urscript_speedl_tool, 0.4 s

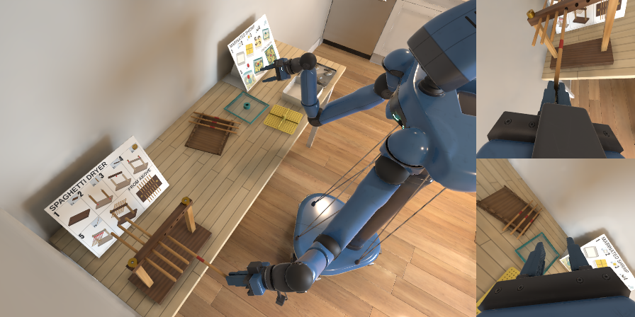R 160 915 1170, -77 57 29, -23 -66 71, 44. L 16 965 245, -80 58 12, 47 50 73, 9. Base. Camera 1234, 3 81 59, 100 -4 0

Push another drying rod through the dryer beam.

speedl(in_tool([0.000, 0.000, 0.000, 0.00, 0.00, 0.00]), a=5) # right
rq_move(136) # right
speedl(in_tool([0.026, 0.002, 0.030, 0.00, 0.00, 0.00]), a=5) # left
rq_move(255) # left
set_base([0.000, 0.000, 0.000])
